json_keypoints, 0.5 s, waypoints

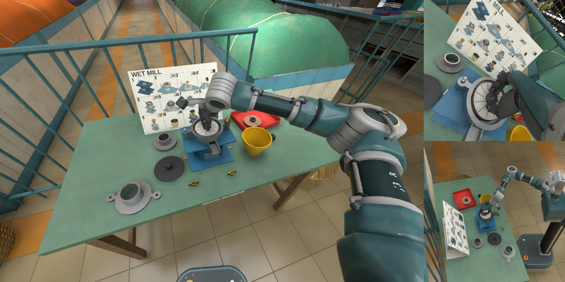R 585 -13 173, 1 0 -100, 97 24 1, 24, tips 15 26 124, 24 64 125, 6 65 125, -10 43 56, -22 42 51. Base. Head -3 47. Camera 134 -8 571, 67 -4 -74, -6 -100 0
{"arm": {"points": [584.2, -13.0, 292.6, 563.7, -17.9, 172.5, 606.1, -7.4, 172.7], "thumb": [15.1, 25.8, 124.3], "index": [24.0, 63.6, 124.9], "middle": [6.1, 65.3, 125.4], "ring": [-10.4, 42.5, 56.1], "little": [-21.9, 41.8, 51.1]}, "base": [0.0, 0.0, 0.000], "head": [-0.060, 0.828]}

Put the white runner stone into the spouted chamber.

{"arm": {"points": [584.0, -12.6, 280.1, 570.5, -15.9, 160.1, 598.5, -9.0, 160.2], "thumb": [17.2, 53.7, 115.0], "index": [21.4, 52.2, 121.1], "middle": [5.4, 51.3, 119.4], "ring": [-10.6, 42.8, 55.9], "little": [-21.5, 41.8, 51.0]}, "base": [-0.2, 0.1, 0.000], "head": [-0.062, 0.827]}
